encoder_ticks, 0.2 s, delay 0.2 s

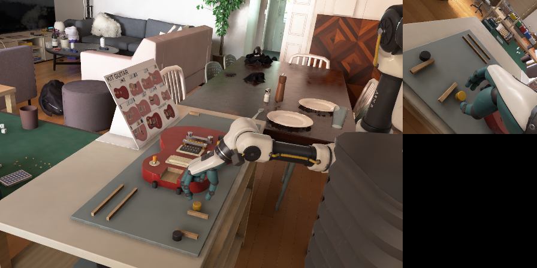R joints -9 12 108 5 -61 10, 398 -297 55, 0 -1 -100, 100 -9 0, 35, tips 15 22 124, 23 72 126, 6 72 125, -10 40 66, -21 39 59. Torso joints 444. Base. Camera 473 534 604, -7 -92 -40, -100 4 9
1940,2185,3272,2110,1349,2162,35,15,22,124,23,72,126,6,72,125,-10,40,66,-21,39,59,444,0,0,2048

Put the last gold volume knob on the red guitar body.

1942,2171,3210,2102,1410,2152,35,15,22,124,23,72,126,6,72,125,-10,40,66,-21,40,59,444,0,0,2048
